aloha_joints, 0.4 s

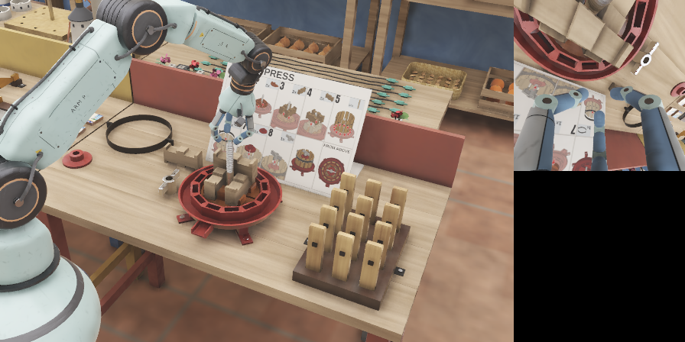R joints 19 43 72 18 64 -119, 570 -130 156, 0 26 -97, -2 97 26, 38, tips 0 -27 146, 24 13 147, -24 13 147. Torso joints 291. Base. Camera -554 -740 946, 74 35 -58, 43 -90 2
[0.325, 0.757, 1.262, 0.318, 1.120, -2.073, 0.27, 0.000, -0.027, 0.146, 0.024, 0.013, 0.147, -0.024, 0.013, 0.147, 0.291, 0.000, 0.000, 0.000]

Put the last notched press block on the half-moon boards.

[0.154, 0.793, 1.303, 0.299, 0.988, -1.936, 0.27, 0.000, -0.027, 0.146, 0.024, 0.013, 0.147, -0.024, 0.014, 0.147, 0.291, 0.000, 0.000, 0.000]
